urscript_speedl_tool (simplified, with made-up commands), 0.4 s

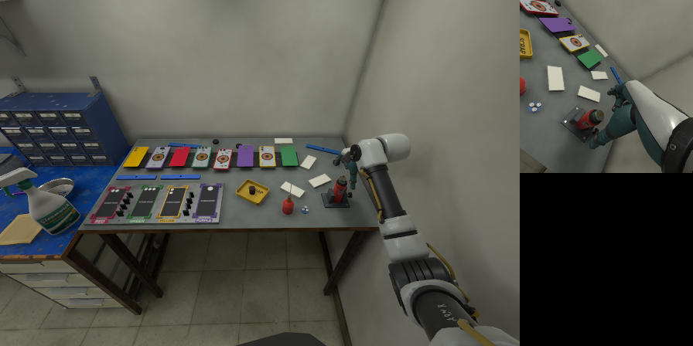R 296 535 563, 1 100 4, -22 -4 97, 69, tips 15 -10 124, 18 104 125, 5 44 81, -10 40 66, -21 39 59. Base. Head -13 42. Camera 682, 0 69 73, 100 0 0

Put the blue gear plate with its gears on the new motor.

speedl(in_tool([0.002, 0.002, -0.007, 0.00, 0.00, 0.00]), a=5)
rq_move(92)
set_thumb([0.000, 0.028, 0.005])
set_index([-0.009, -0.029, 0.003])
set_middle([0.002, 0.003, -0.009])
set_ring([0.000, 0.000, 0.000])
set_little([0.000, 0.000, 0.000])
set_base([0.000, 0.000, 0.000])
set_head([0.00, 0.00])
